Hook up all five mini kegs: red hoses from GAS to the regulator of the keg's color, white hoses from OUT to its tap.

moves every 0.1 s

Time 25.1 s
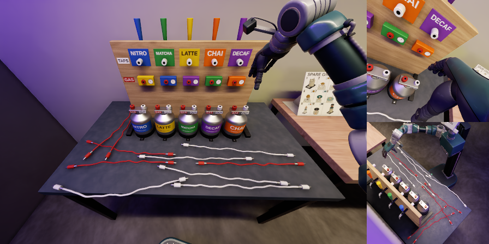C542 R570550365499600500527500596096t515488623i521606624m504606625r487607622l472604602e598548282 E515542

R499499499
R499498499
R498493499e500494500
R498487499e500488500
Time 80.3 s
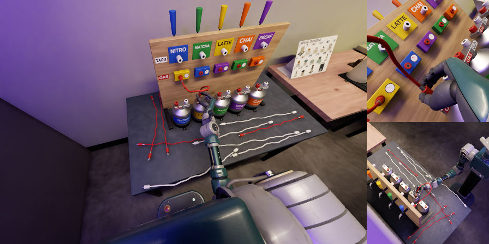C556 R525625381442498581581491558011t515530625i524555626m507558626r490543556l478541551e540639246 E484556

Rt500509498m499494498
Ri499496499r500500501l501500501
R499498500498500499500t501513497i499494498m500492497r500500502l501499502
R498497502492500499500t502518494i498492496m500490495l500500501e549495512
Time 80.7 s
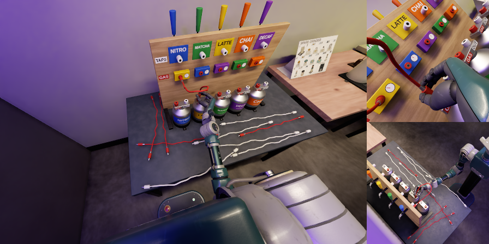C556 R525625381442500581581491558011t515530625i524555626m506558626r490542557l479541552e542639247 E484556

R498501501491500499500r499500500
R496506498t502518495i498492497m499490496r499501499l500501499
R494510497t501520494i498490497m498488495r500501498
R494512497t502523492i497488496m498486494e497501497
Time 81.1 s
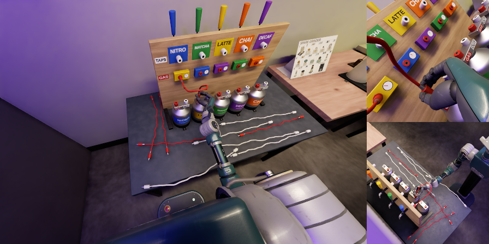C556 R524626381442505581581495558010t516533624i525556626m507560627r490543557l478542552e551638250 E484556

R496512498l500500499e501501497
Rt501518494i496488495m499485493e499501497
Rt501516495
Rt501515495i497489496m498486494
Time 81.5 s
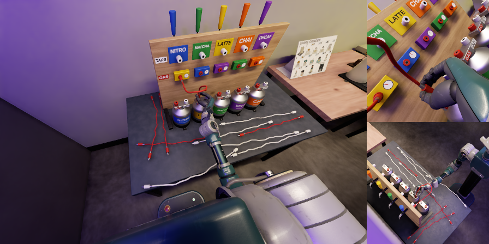C556 R524626381442505581581494558010t516534624i525557627m508561628r490543556l478542551e552638250 E484556

R498511499497500500500t500514495m498486494
hold
hold
hold
R499511500t500515495i497488496
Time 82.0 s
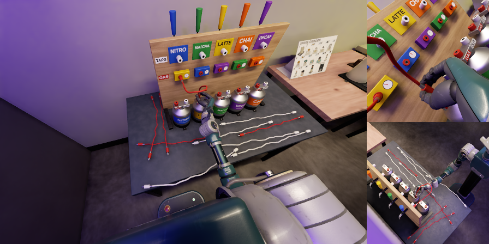C556 R524626381442505581581495558010t516534624i525558627m508561628r490543556l478542551e552638250 E484556

R500511501
hold
R499510501
hold
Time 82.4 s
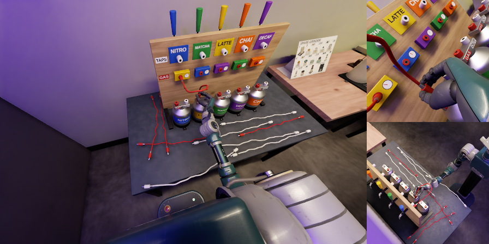C556 R524626382442505581581495558010t517534624i526557627m508561628r490543556l478542551e553638250 E484556

hold
hold
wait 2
R499512500
R500513500
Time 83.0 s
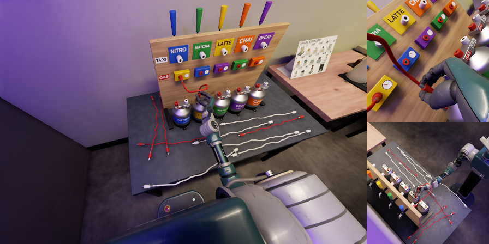C556 R524626382442505581581495559010t517534624i526557627m508561628r490543556l478542551e553638250 E484556

R500513500
hold
hold
Rt498514496
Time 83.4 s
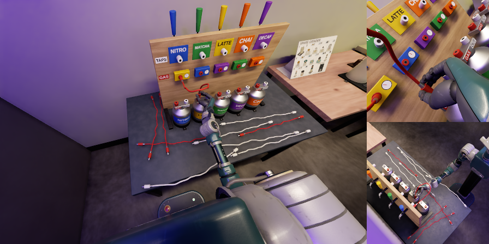C556 R525626382442505581581495559010t518534624i526558627m507561628r490543556l478542551e552638251 E484556

hold
hold
hold
R499504499499500499500t499507498i498494498m499493497
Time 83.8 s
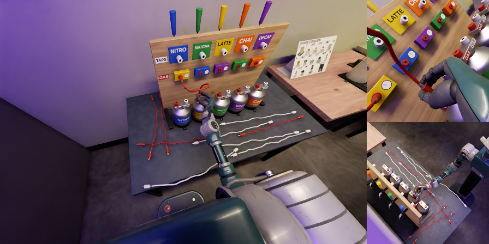C556 R525626382442505581581495558010t519534624i526558627m507561628r490543556l478542551e552638251 E484556

R499497498500500500500t499500500i500499500m500499500
R499496499t500499500i500501500m500501500
Rt501499500i500502500m500502500
R499497499502500498500t501499500i500503500m500502500
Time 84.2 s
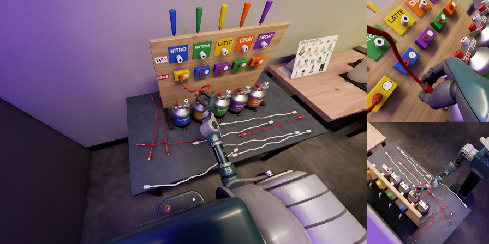C556 R524625381442505581581495559013t518533625i526559627m507562628r490543556l478542551e553637249 E484556

R500497499503500496500t501497500i500504500m500503500
R501498499502500497500t499493500i499509499m500507499r500498503l501499503
Rt498495500i498507499m499504498r500497504l500499503
Rt497498500i498504499m499502498r500498507l501498506
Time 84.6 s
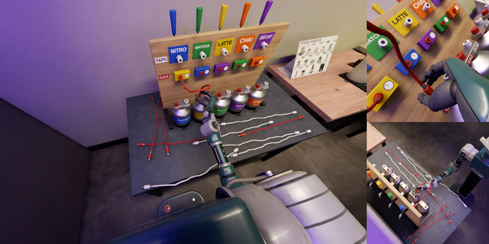C556 R525625381442505581581491558025t518527625i525566626m507568627r490541558l478541553e552638249 E484556

Rm499499499l500499503
Ri499499500r500499503l500500503
Rr500500502l500500502
R499500498i500499500r500500502
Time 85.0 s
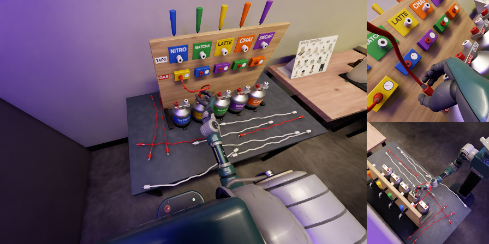C556 R525625381442505581581491558024t516527625i524567626m506567626r490540564l478540558e552638249 E484556

Rt499500500r500500502
Rr500500502l501500501
Rm500499500
hold
Rl500499501
Rt500505500i500493500m500494500
hold
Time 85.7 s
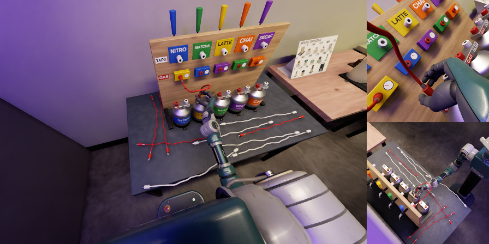C556 R525625381442505581581491558021t515528625i524565626m506565626r490540566l479539559e552638249 E484556

Rt500505500i500493500m500494500
Rt500505499i499496499m500498499
Rt501506498i499496498m500496498
Rt502517494i498491496m499491495r500500497l500501498
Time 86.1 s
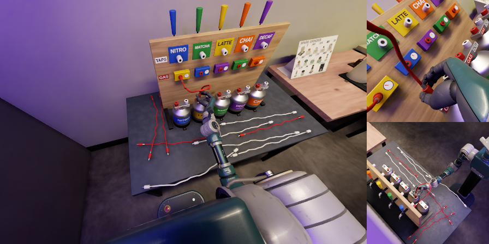C556 R525625381442505581581491558012t515533624i524558625m506561626r490540566l479539560e552638249 E484556

Rt503526489i498487495m499486493l501500497
Rt503527489i498487495m499485493r500500497l501501497
Rt503528488i497487495r500500497l501501497
Ri497487495r500500497
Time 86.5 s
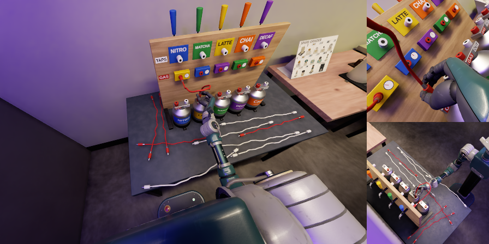C556 R525625381442505581581491558008t515535624i524556625m506559625r490540563l479540556e552638249 E484556

Rt503526489r500500497l500500498
Rt503525490i498488496m499486494r500500497l500500498
Rt502523491i498489496m500487495l500500498
Rt502521492m500488495r500501497l500501498
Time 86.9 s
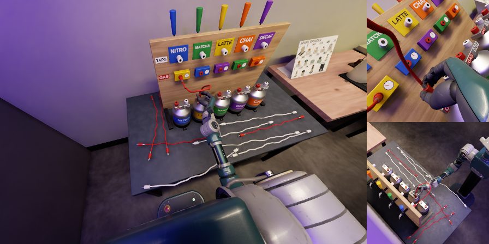C556 R525625381442505581581491558008t515535624i523556625m506559625r490540559l479540553e552638249 E484556

Rt502520493i499490496l500501498
R500499499498500497500t503529487i497485494m498484492
R498498500495500493500t505538480i496481491m498479489r499501499
R496501500494500493500t504536482i496482492m499481490l500501499
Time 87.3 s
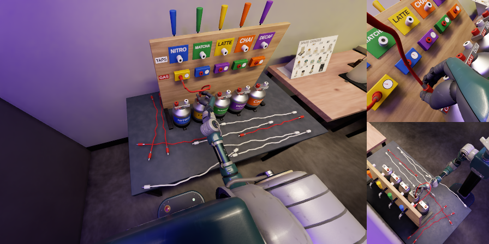C556 R525625382442511581580489559007t515535624i523555625m505559625r490541557l479541552e557637251 E484556

R495507498t503528488i498487495m500485493r499501499
R494512496t503530486i497486494m500484492r500501499
R494516495t504533484i497484493m502482491r500502499
R495517496t504536481i495481491m500478489
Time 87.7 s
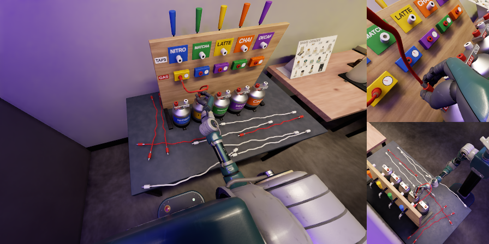C556 R523626382443513581580487559006t516537623i525557625m505561626r490542556l478542551e556637252 E484556

Rt504536480i495479490m500476487
Rt503536480i491479491
Rm497475487
hold
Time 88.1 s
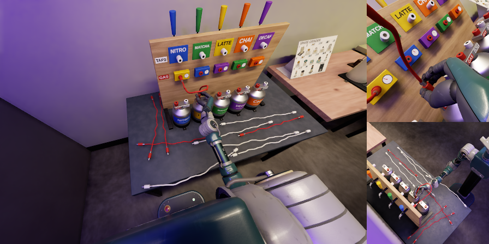C556 R523626382443513581580487559005t519540623i527558626m506562627r490543556l478542551e556637252 E484556

hold
hold
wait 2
R498512499
R499512500
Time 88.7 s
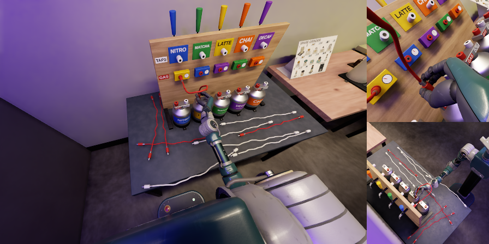C556 R523627382442513581580487559005t520539623i529557626m507562627r490543556l478542551e556637252 E484556

R500511500
hold
hold
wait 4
R500511501
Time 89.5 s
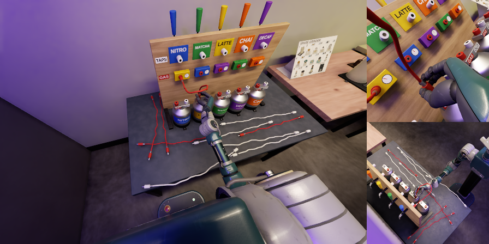C556 R523627382442513581580487559005t520539623i529557626m506561627r490543556l478542551e556637252 E484556

R501511502
hold
hold
hold
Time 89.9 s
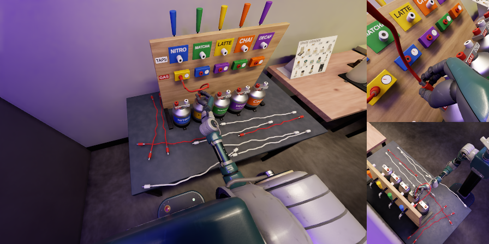C556 R523627383442513581580487559005t520539623i529557626m506560627r490543556l478542551e557637253 E484556

hold
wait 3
R500504500499500499500t500533483i490480491m499478488r500500501l500499501
R499497499500500499500t497517493i493489495m499489493r500498503l501498502
R499497499t496497500i497503499m501501498r500497508l501499505
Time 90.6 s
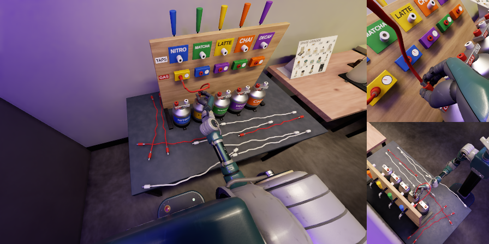C556 R524626382442514581579487559005t518539623i524558626m504560626r490543557l478541552e557637252 E484556

R499499498501500501500t497489502i500508500m501506499r500498505l500498505
R502498498503500504500t497488501i499509500m501506499l500499504e490502495
R504498497505501507500t498490501i499507500m501505500r500500502e482504492
R503498497504501506500t500497500i499502500m501501500l500500502e485503493
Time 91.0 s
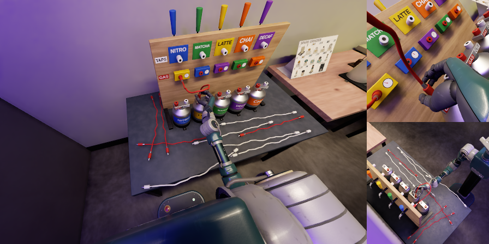C556 R524625382442508581580489558024t515527624i524566625m506566625r490541562l478539557e553637250 E484556

Rr500500502
Ri500499500r500500502l500500502
Rt500501500r500500502l501500501
Rl501500501
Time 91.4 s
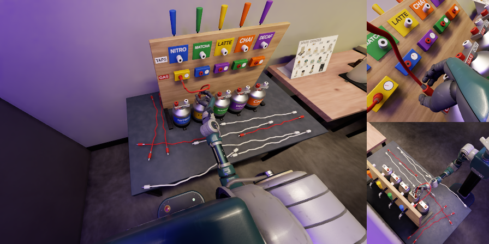C556 R525625381442505581581490558024t515527624i524566625m507566625r490540565l478539559e552638249 E484556

R500499499502500501500
R500500498504500503500
R500501497
hold
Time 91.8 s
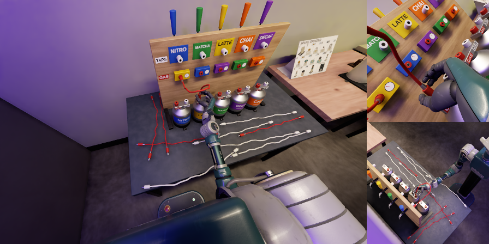C556 R525625381442501582581490558023t515528624i524566625m507566625r490541566l479539559e546639247 E484556

R500500499
hold
Rt500503500i500497500m500497500
Rt500505500i500495500m500495500
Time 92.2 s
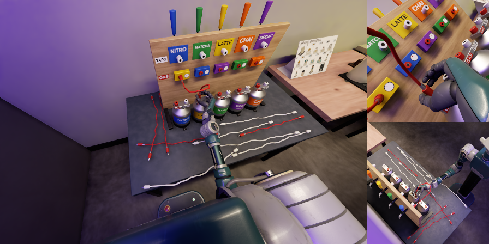C556 R525625381442501582581490558020t515529624i524565625m507565625r490541566l479539559e545639247 E484556

Ri500495500
Rt500505500i500495500m500495500
Rt500501500i500499500m500499500
Rt501515495i499494498m499493497r500500499l500500499
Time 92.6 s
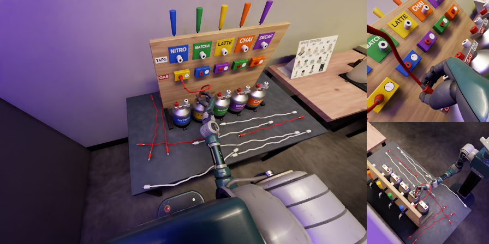C556 R525625381442501582581490558014t515532625i524560625m507561626r490541566l479539559e545639247 E484556

Rt503529487i498488494m499487493r500500497l500500497
Rt504534484i497485494m499484492
Rt504530485m499485492r500500497
Rt504532484i498485494m499484492r500500497l501501498
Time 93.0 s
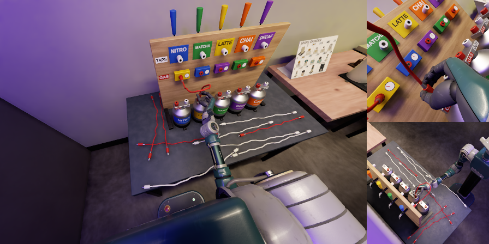C556 R525625381442501581581490558008t515535623i522558624m506560625r490540562l479539556e546639247 E484556

Rl501501498
Rt504531485r500500497l501501498
Rt503530486i497486494m498484493l500500498
Rt503528488i497487495m498485494r500501497l500500498
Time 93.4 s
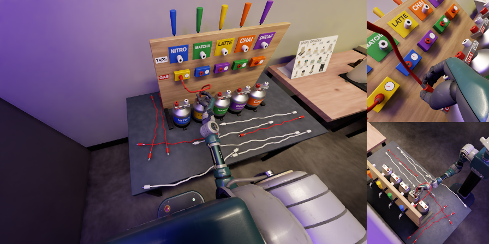C556 R525625381442501581581490558008t516535623i524558624m506560625r490540559l479540554e546639247 E484556

Rt502527489i497488496m499486494l500500498
R501499499t503530487i497486495m500484493r500501498l500501498
R499498499497500497500t505537480i497482492m499481490
R498498500494500493500t505539479i497481491m498480489r500501499
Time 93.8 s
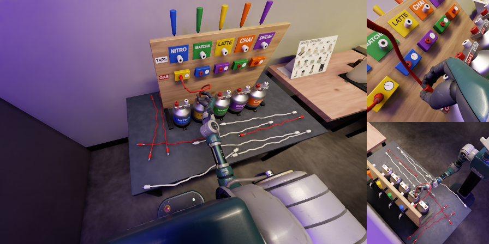C556 R525625381442505581581489558008t516535624i524557625m508560625r490541557l478541552e549638248 E484556

R496503499t505539479
R495509497499500498500r499501499
R494514495
R494517495
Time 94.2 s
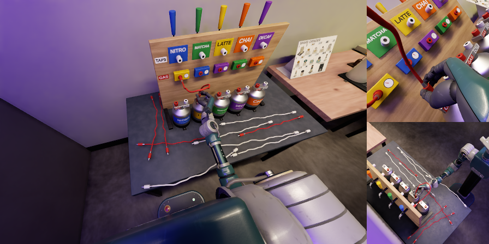C556 R524626382443507582580487558007t516538623i522560625m505562626r490542556l478541551e551638250 E484556

R495517496
hold
hold
hold
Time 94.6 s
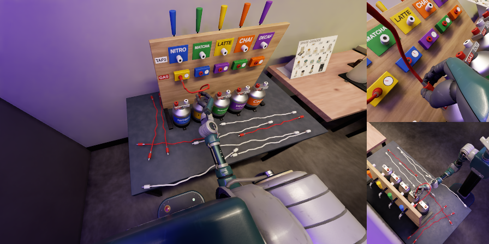C556 R523627381443507582580486558007t516540623i523561626m505563626r490542556l478541551e549638249 E484556

hold
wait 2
R501506499
R504501501
R504501501
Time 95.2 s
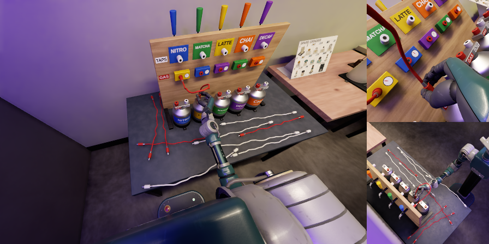C556 R524626382442508581580487558007t516539623i522560625m505562626r490542556l478541551e552638250 E484556

hold
hold
R501501500499500500500
R501499500
